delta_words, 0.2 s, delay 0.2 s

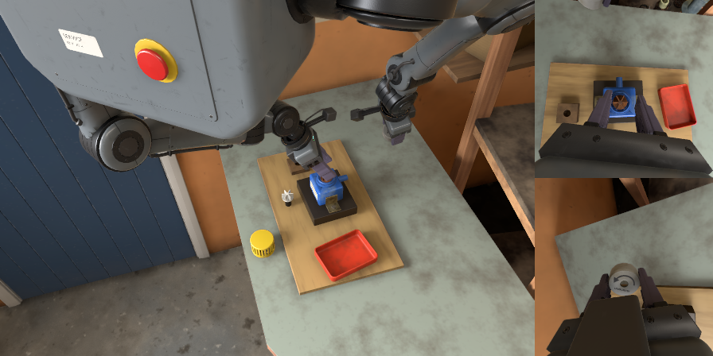R 249 840 876, 14 91 40, 24 36 -90, 50. L 71 848 768, 50 86 5, 10 0 -99, 41. Base. Camera 998, -7 75 66, 100 9 0

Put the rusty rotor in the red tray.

R right 13 away 7 tipaway 2 tipright 1 close 11 L right 4 down 22 away 4 tipaway 0 B500500500
